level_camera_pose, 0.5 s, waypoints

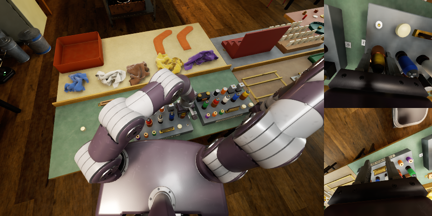R 449 635 264, 1 100 1, -100 1 -1, 41. L 130 780 369, 0 100 1, -96 0 -27, 39. Base. Head 0 62. Camera 865, 0 88 47, 100 0 0
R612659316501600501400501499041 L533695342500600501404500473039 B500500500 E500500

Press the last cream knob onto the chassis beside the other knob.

R612659316501600500400501499041 L533695342499600500404499473049
